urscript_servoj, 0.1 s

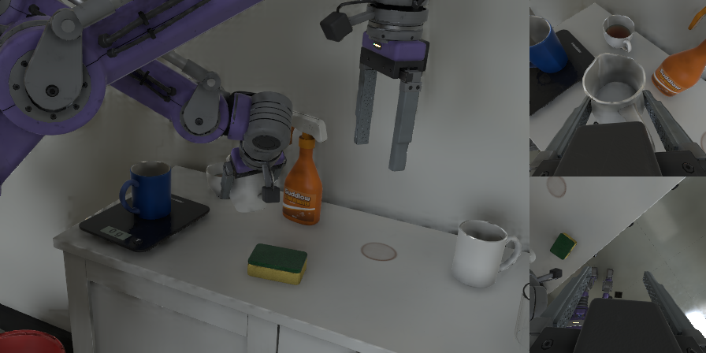R joints -3 35 55 0 81 3, 559 -151 318, 0 0 -100, 0 -100 0, 80. L joints -17 24 112 -43 89 114, 497 177 120, 10 65 -75, 99 1 14, 75. Torso joints 269. Camera 185 -756 577, 32 86 -40, 94 -33 5
servoj([-0.0457, 0.6061, 0.9549, -0.0065, 1.4196, 0.0456]) # right
rq_move(0) # right
servoj([-0.2951, 0.4111, 1.9496, -0.7546, 1.5594, 1.9878]) # left
rq_move(17) # left
set_torso([0.269])

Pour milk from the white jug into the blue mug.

servoj([-0.0457, 0.6044, 0.9563, -0.0070, 1.4190, 0.0459]) # right
servoj([-0.2629, 0.3145, 1.9773, -0.6891, 1.5962, 2.0632]) # left
rq_move(49) # left
